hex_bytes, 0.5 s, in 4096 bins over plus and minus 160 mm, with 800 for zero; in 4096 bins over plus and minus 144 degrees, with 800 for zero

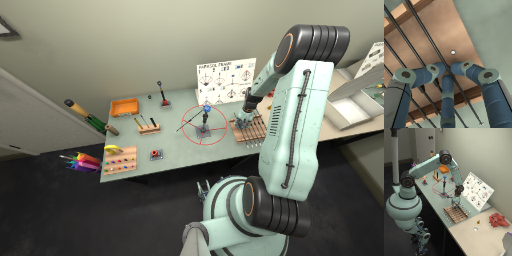R 318 740 399, 3 98 -17, -65 15 75, 10, tips 0 -13 147, 11 6 147, -12 6 146. Base. Camera 774, 0 89 46, 100 0 0

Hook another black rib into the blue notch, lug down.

800800800800800800FFF8007F97F780880A7FB8597CF801800800800
